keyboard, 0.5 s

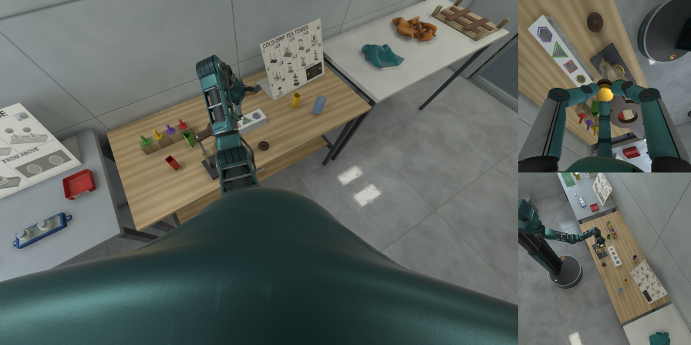R -98 591 538, -1 100 0, -50 -1 -87, 22, tips 0 -19 152, 17 10 152, -17 10 152. Base. Camera 883, 0 90 43, 100 0 0

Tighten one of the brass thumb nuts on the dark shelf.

> e55 x15 thumb 0 1 -1 index -1 -2 0 middle 1 0 0
